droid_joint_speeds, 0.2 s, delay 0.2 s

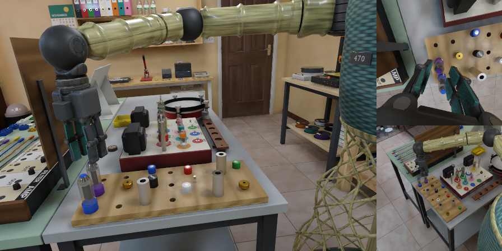R joints 91 20 82 78 -87 -83 -6, 857 11 137, -1 -1 -100, -90 45 0, 40. Torso joints 673. Base. Camera 658 527 361, -7 -94 -33, -99 10 -6

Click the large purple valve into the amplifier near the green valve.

[-0.05, -0.01, -0.07, -0.01, -0.02, 0.09, 0.00, 0.64, 0.000, 0.000, 0.000, 0.00]
